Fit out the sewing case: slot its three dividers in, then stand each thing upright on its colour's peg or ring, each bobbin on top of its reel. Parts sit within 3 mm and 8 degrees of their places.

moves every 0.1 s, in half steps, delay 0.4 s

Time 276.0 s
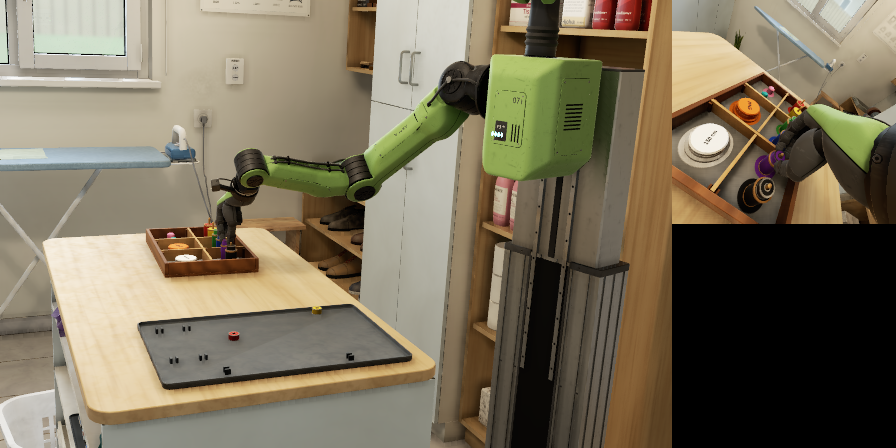C514 R440631723498600504456495590011t514533624i523560625m507557625r490543556e517593735

R500492498t500498500i500503500m500503500
R500480498500504500500t500497500i500504500m500504500
R503466495t501493500i500508500m500510500r500499502
R516458473502488498500t501494500i500506500m500510500r500499505
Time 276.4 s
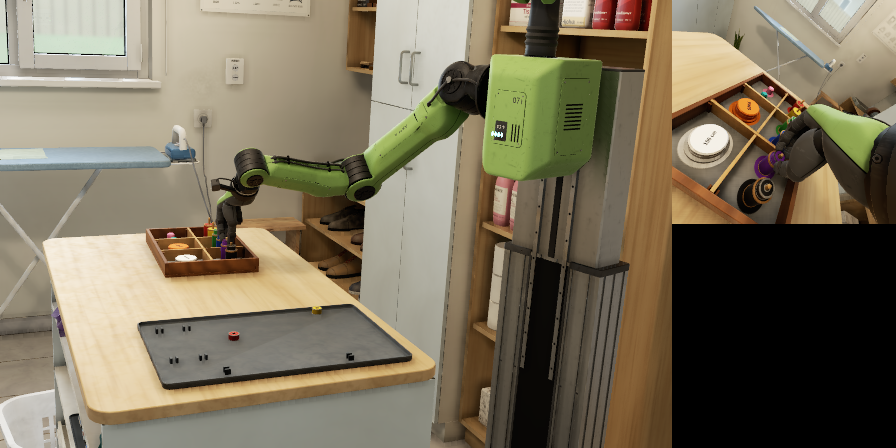C514 R440630723498600505456495590013t514531624i523561625m507558625r490543556e517593735

R537460447503470497500r500499505
R555476422502452492500r500499505
R564494408500438490500r500499504
R564506406500432490500r500498504
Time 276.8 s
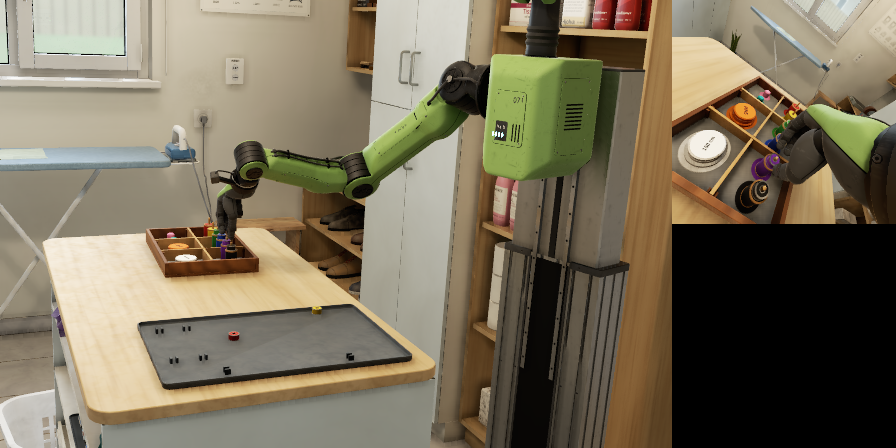C514 R441625722498600505457494590025t514526624i523567625m507565625r490543557e516592735

R560510409500432492500r500499503
R557512412499432496500
R559514413498432498500
R562516409498430500500
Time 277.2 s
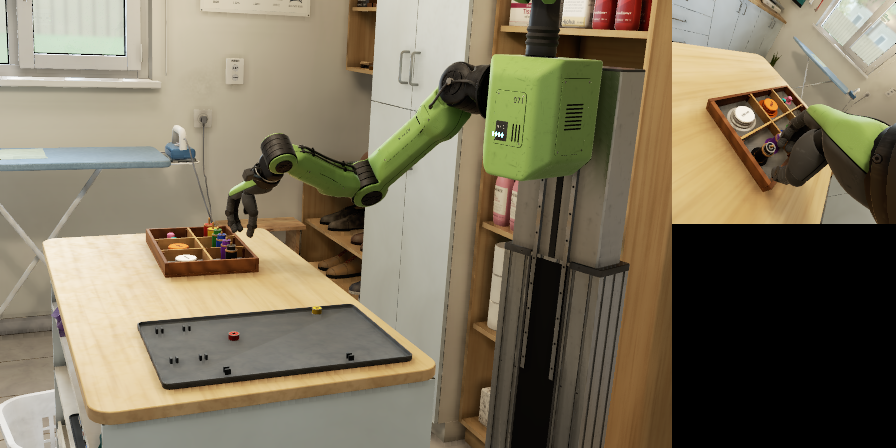C514 R453621705500600506426496567031t515524624i523569625m507570625r490541564e521596735

R564516406498430502500
R568518401496432501500
R571522395493436503500
R573526394491442502500
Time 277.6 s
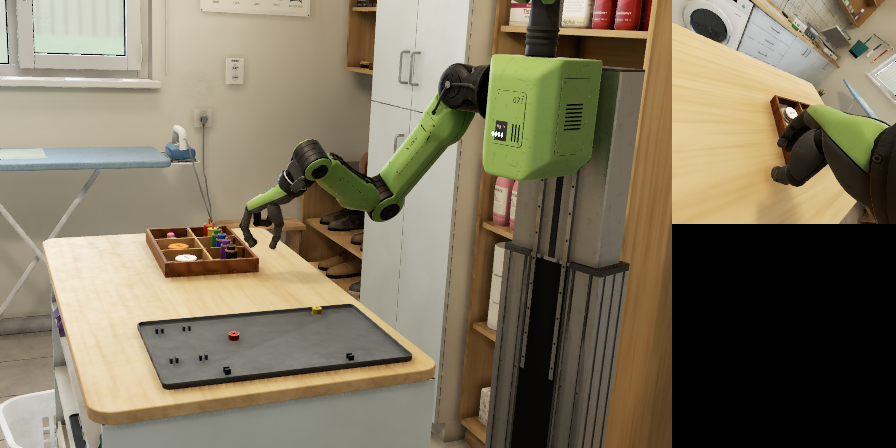C514 R466623687500600507402498522031t515524624i523569625m507570625r490540566e530604733

R575528396489448502500
R570532401488458497500
R562534409489470495500
R546534433492480492500
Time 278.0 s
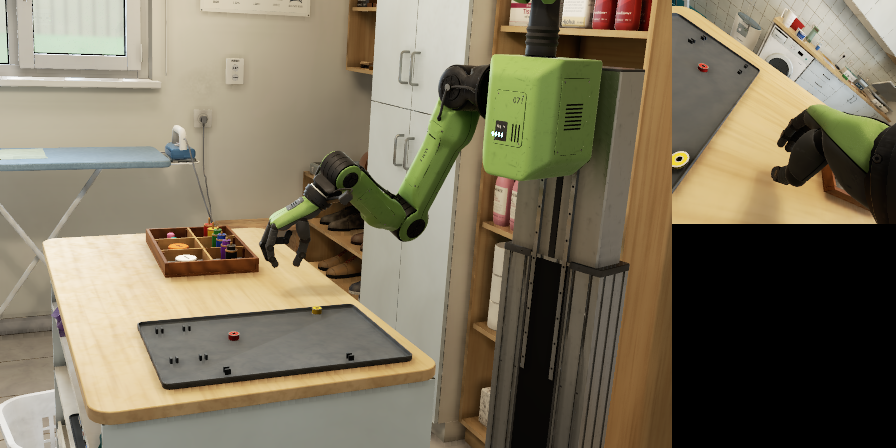C514 R480627666495600503404496473031t515524624i523569625m507570625r490540566e545613725

R528528459495490493500
R513516480499496496500
hold
hold
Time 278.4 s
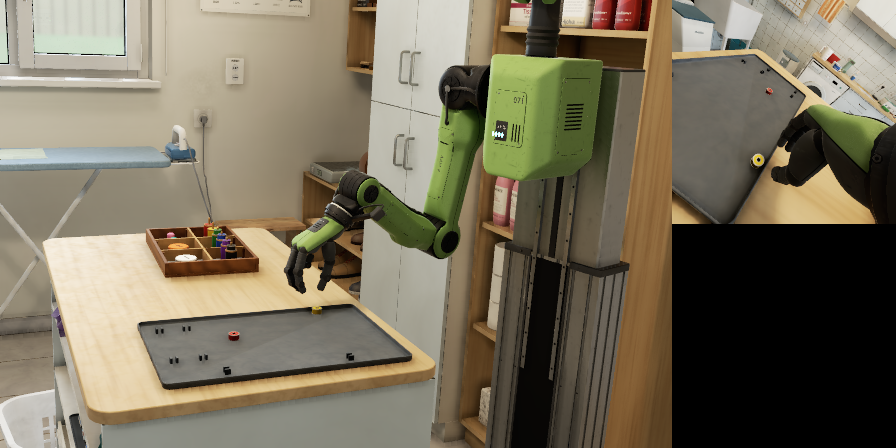C514 R494634646497600494415494448031t515524624i523569625m507570625r490540566e562619710

hold
hold
R500512500
R500522500
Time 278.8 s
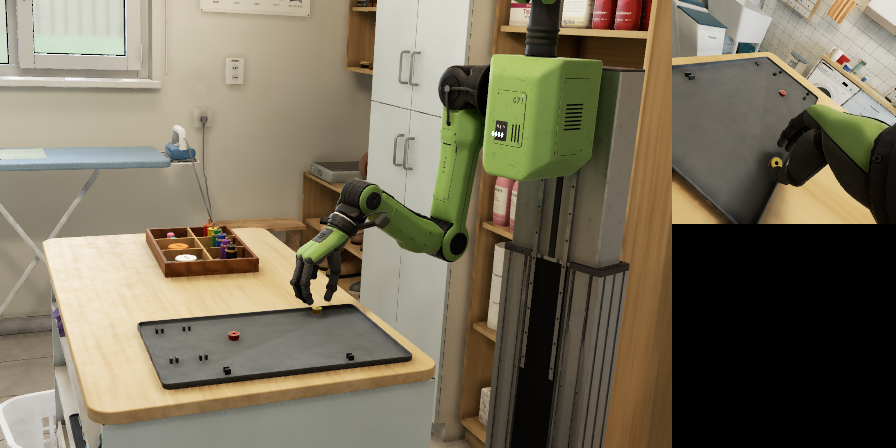C514 R497637643500600493417496445031t515524624i523569625m507570625r490540566e566620705

R500524500
R500520500
R500514500
hold
hold
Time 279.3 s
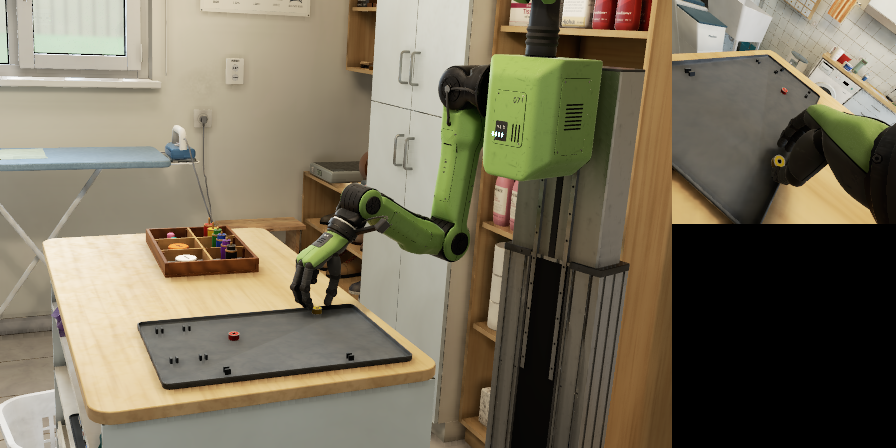C514 R497639643500600493417496445031t515524624i523569625m507570625r490540566e567620706

hold
Rt500505500i500496500m500495500
hold
Rt500505500i500496500m500495500
Rt500504500i500496500m500494500
Rt500504500i500496500m500495500
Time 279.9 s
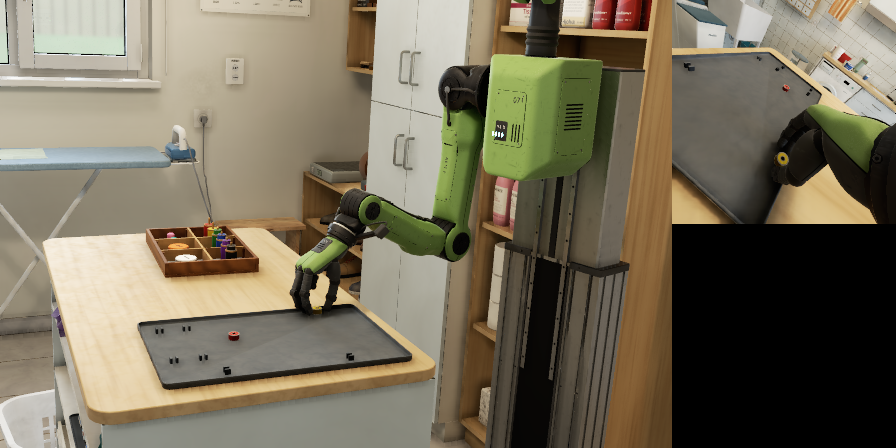C514 R497642643500600493417496445031t515524624i523569625m507570625r490540566e568620706

Rt500504500i500496500m500494500
Rt500499500i500496500m500499499
Ri500496500
Ri500496500
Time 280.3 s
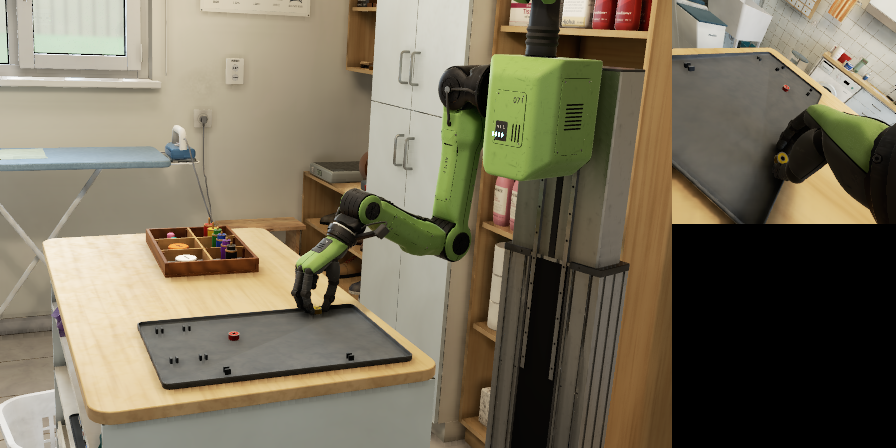C514 R497642643500600493417496445020t515529624i523565625m507564626r490540566e568620706

Ri500496500
Ri500496500
Ri500495500
Rt500503499i500499499
